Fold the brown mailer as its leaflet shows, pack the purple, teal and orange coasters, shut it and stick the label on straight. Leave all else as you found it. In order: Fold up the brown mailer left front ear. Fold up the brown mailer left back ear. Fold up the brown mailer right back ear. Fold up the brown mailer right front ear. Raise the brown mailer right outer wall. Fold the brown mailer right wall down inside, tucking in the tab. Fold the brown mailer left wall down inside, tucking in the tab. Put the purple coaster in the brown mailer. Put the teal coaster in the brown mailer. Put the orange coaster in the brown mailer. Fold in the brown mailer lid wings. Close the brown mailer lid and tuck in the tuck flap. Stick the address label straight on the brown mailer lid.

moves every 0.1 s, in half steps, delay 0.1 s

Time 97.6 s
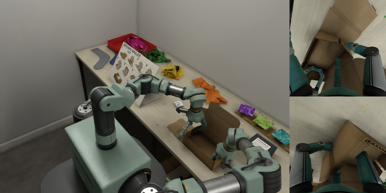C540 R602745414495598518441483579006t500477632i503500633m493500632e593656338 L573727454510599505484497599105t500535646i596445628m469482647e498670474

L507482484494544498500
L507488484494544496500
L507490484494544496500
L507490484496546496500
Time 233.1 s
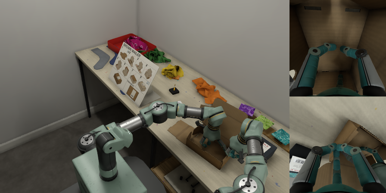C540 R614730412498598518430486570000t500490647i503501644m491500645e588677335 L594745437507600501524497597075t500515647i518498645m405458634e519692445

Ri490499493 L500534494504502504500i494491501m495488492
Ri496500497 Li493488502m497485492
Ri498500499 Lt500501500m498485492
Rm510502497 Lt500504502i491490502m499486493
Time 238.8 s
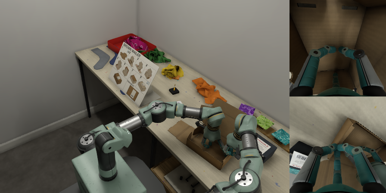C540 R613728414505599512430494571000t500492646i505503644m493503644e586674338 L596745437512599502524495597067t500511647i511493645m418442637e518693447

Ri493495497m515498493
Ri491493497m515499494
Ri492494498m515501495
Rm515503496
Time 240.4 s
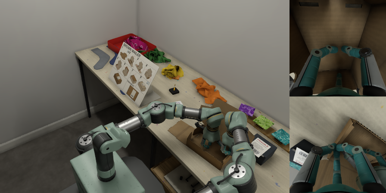C540 R612729415517598504431510572000t500491646i505501641m493501642e583672343 L595745436513599500526497597070t500519644i509498643m410456636e519695447

L498522498500500504500t500495504i507492505m497485493
R506570488492500506500 L492520496502500508500t500494503i510490506m495484491
L484514499498500510500t500494503i513490506m495484490
L478508503494500508500t500499503i516491506m495485490
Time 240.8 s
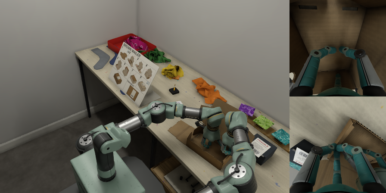C540 R612729415517598503431509572000t500491646i503501641m493501642e583672343 L595745437512599502525495597069t500512647i509492645m411450635e519694447

L474506511492502506500t500505501i518493505m493487488
L475504517t500511500i519496505m493493491
L483504515t500506497i500504499m495508499
Lt500502498i495509498m498509503
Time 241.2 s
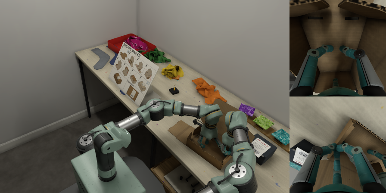C540 R612729415517598503431510572000t500491646i503501641m493501642e583672343 L591744439509600499526498597087t500516648i518488648m404435624e517693450

Li489511496m500507503
L500506498t500499500i489510495
Li495503498
R504570490t500493500i499500502m507500501 Li502496501
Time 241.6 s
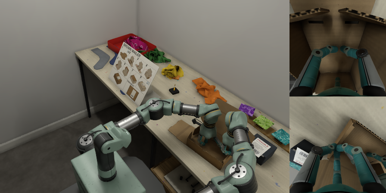C540 R612729414517598503431510572000t500491646i503501641m493501642e583672343 L590744440508600499526499597076t500516646i510498645m403444628e516693451

Rt500488500i498500502m511501500 Li505494503m499499499
Rt500488500i495500501m512503499 Li505494503
Ri492504501m514506499 Lt500501501i503497501
Ri489508500m514506499 Lt500501502i506495502
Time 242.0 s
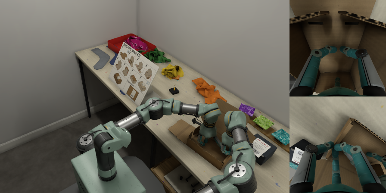C540 R612729415517598503431510571007t500479646i504496640m493496640e583672344 L590744440509600499526499597076t500515646i510495645m403444627e515692452

Ri488508500 Lt500502503i509493503
Lt500503502i510492503
Li509494503
Lt500503500i507496503
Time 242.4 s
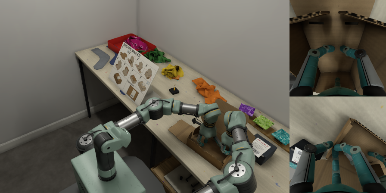C540 R612729415518598502431511571008t500478646i503496640m493496641e583672344 L590744440509600499526499597082t500516648i515490647m403443627e515692452

Lt500501498i504499503
Lt500499498i501502503
Lt500498499i499504502
Li497506500
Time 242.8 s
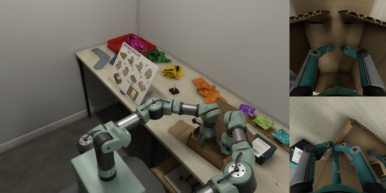C540 R612729415518598503431511571008t500478646i503496640m492496641e583672344 L590744440508600499526499597083t500517646i516490648m403443627e516692451

Li495507498
L500504502500500500500i494507495
L492478514496500496500i498502497
L479446529494500494500i503497498
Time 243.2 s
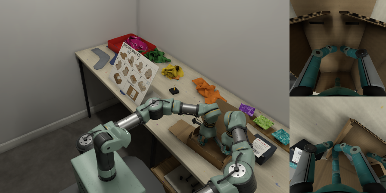C540 R612729415518598503431511571008t500478646i502496640m492496641e583672344 L590743440508600499526499597076t500515646i510497646m403443627e516692451

L462420545i504495501
Ri500510504m508510503 L452414550498498498500t500502501
Ri503516507m509509502 L454418548500488504500t500503502i501498502
Ri502516507m510509502 L461426543500476508500i501498502
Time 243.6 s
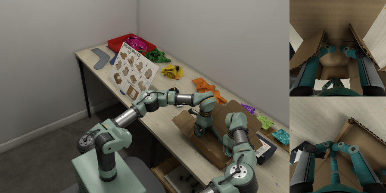C540 R614730413518598501432512572015t500477647i502490638m493490639e583672343 L585731446511599497526500597079t500515646i513493645m403443627e509685458

Rt500504499i503516508m511508502 L473440533500464512500i501498503
Rt500510497i500515506m510509502 L481454523500460514500t500502501i501498502
Rt500512496i495502499m506504499 L486460514502458514500t500500499i500499500
Rt500511495i493496496m501502499 L484460505502460512500t500499499i499501499
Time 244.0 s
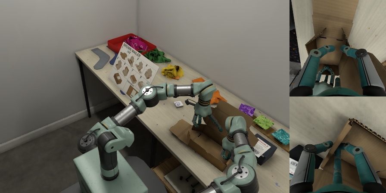C540 R614738414515599499431511572008t500479646i509508647m499502644e585675344 L581719454505600498505502600082t500517648i514491648m403443627e506676457

Rt500508496i493493495m499499498 L486474504502472508500t500498499
Rt500504498i494492495m499498499 Li500501499
Rt500500499
Rt500496501i494494496
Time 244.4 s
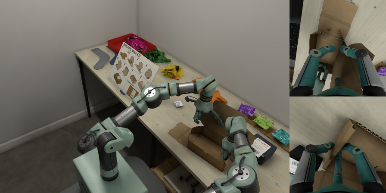C540 R613737413515599500431510572006t500482645i509506647m497504643e585675343 L580714455501600499489501599080t500515647i513492647m403443627e508672451

Rt500493502
Rt500492503
Rt500493503 Lt500512499i508496499m507504507
Rt500499501 Li510494501m515509513
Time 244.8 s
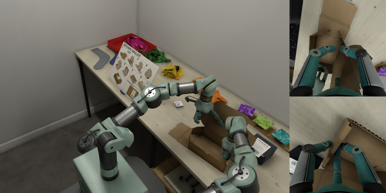C540 R613737413515599500431510572010t500475647i508504646m496501644e585675343 L580714455500600499489501599080t500515647i514492647m403443627e509672450

Rt500503499 Lt500513500i517490505m515509513
Rt500505498 Lt500516500i517490504m516509511
Li517490503m516510510
Lt500509500i518490501m517510509
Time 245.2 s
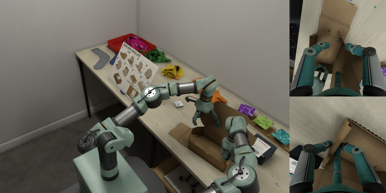C540 R613737413515599500431510572009t500476647i508503646m495501644e585675343 L580714456500600499489501599092t500534647i531482650m420454641e509672450

Rt500501500 Li518490500m517510507
Li518490499m518510506
Rt500502500 Li518490497m516509504
Rt500503500 Li518490496m513508502
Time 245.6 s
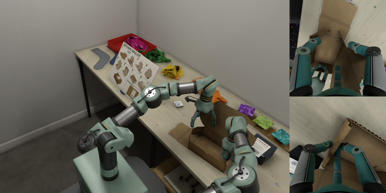C540 R613737413515599500431510572009t500476647i508503646m495501644e585675343 L580714455500600499490501599096t500539647i552470651m440465650e509672450

Rt500504499 Li517490495m510506501
Rt500504498 Li517490493m508504500
Rt500504498 Li517490492m507504499
Rt500503498 Li516490491m506503499
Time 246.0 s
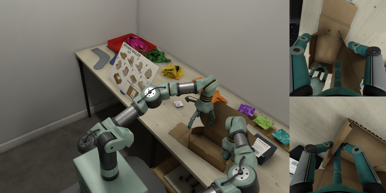C540 R613737413515599500431510572007t500478646i508503646m495502644e585675343 L580714455500600499490501599102t500539647i572459645m453473652e509672451

Li512493492m501501498
Rt500502498 Li508495495m505503498
Rt500501499 Li512493490m505503498
Lm507504498
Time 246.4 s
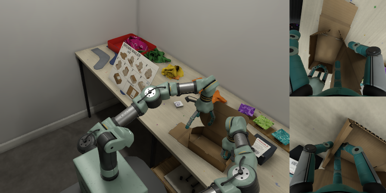C540 R613737413515599500431510572007t500478646i508503646m495502644e585675343 L580714455500600499489501599109t500539647i586450637m457475650e509672450

Rt500500501 Li508496493m506504498
Li504498496
Rt500501501
Rt500501501
hold
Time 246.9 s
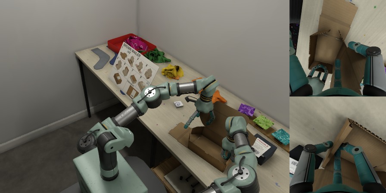C540 R613737413515599500431510572008t500478647i508503646m495502644e585675343 L580714455500600499489501599111t500540647i596444628m465480647e509672451

Rt500501500
Rt500501498
hold
Rt500501497
hold
Ri499500499m499502501
Rt500502500i507505500m493505501
Rt500502501m493505500
Rt500503502i508505500m492505500
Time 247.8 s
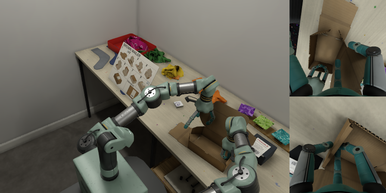C540 R613737413515599500431510572010t500478645i509504645m494503645e585675343 L580714455500600499490501599111t500540647i596444628m465480647e509673451

Rt500501503i510506501m490506501
Rt500500503i509506501m489507502
Rt500498502m490506502
Rt500498500
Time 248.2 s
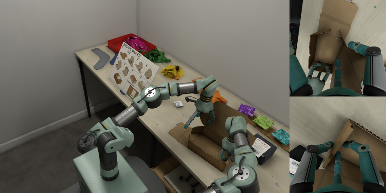C540 R613737413515599500431510572028t500479648i521512646m481511646e585675343 L580714455500600499490501599111t500540647i596444628m465480647e509672451

Rt500498499
Rt500499498
hold
hold
Rt500496500
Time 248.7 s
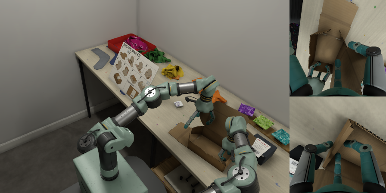C540 R613737413515599500431510572035t500477647i523513646m477513646e585675343 L580714455500600499489501599111t500540647i596444628m465480647e509672451

hold
hold
hold
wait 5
R494490496 L466504495
